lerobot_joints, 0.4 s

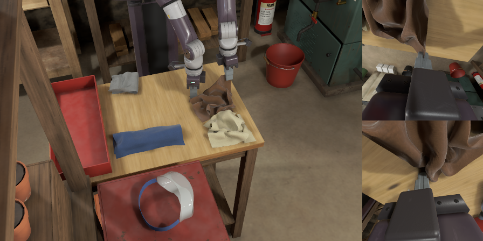R joints -27 77 19 44 -2 39 -43, 521 41 814, 2 -1 -100, 95 -32 2, 0. L joints -1 58 20 80 -12 21 -77, 502 195 862, 3 7 -100, -100 0 -3, 3. Torso joints 814. Base. Camera 1597 -250 1874, -66 14 -74, 24 97 -3
{"right_j1.pos": -27.0, "right_j2.pos": 76.9, "right_j3.pos": 18.9, "right_j4.pos": 44.0, "right_j5.pos": -1.5, "right_j6.pos": 39.2, "right_j7.pos": -43.3, "right_grip.pos": 0, "left_j1.pos": -1.5, "left_j2.pos": 57.7, "left_j3.pos": 19.9, "left_j4.pos": 79.5, "left_j5.pos": -11.9, "left_j6.pos": 21.5, "left_j7.pos": -77.2, "left_grip.pos": 3, "t1.pos": 813.6, "forward.pos": 0.0, "left.pos": 0.0, "turn_left.pos": 0.0}

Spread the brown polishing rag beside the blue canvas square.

{"right_j1.pos": -27.0, "right_j2.pos": 77.6, "right_j3.pos": 18.7, "right_j4.pos": 43.6, "right_j5.pos": -1.5, "right_j6.pos": 39.2, "right_j7.pos": -43.3, "right_grip.pos": 2, "left_j1.pos": -0.6, "left_j2.pos": 55.1, "left_j3.pos": 18.8, "left_j4.pos": 79.6, "left_j5.pos": -17.4, "left_j6.pos": 26.9, "left_j7.pos": -73.6, "left_grip.pos": 0, "t1.pos": 813.3, "forward.pos": 0.1, "left.pos": -0.1, "turn_left.pos": 0.0}
